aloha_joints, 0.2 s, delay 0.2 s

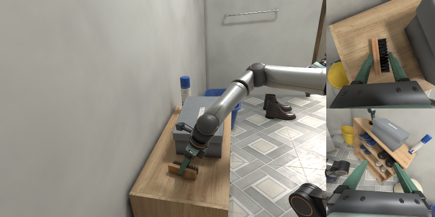R joints 24 25 -16 131 -107 84 -38, 377 -30 183, 22 84 -50, 96 -9 28, 80. L joints 91 14 108 90 116 68 -85, 374 637 34, 39 20 -90, 48 -88 1, 46. Torso joints 121. Camera -194 968 586, 82 -39 -42, -47 -87 -11
[1.595, 0.252, 1.885, 1.569, 2.023, 1.184, -1.482, 0.57, 0.418, 0.430, -0.279, 2.283, -1.868, 1.459, -0.665, 1.00, 0.121]

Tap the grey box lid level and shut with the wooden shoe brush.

[1.612, 0.259, 1.862, 1.570, 2.004, 1.225, -1.522, 0.44, 0.417, 0.431, -0.279, 2.284, -1.868, 1.459, -0.665, 1.00, 0.121]
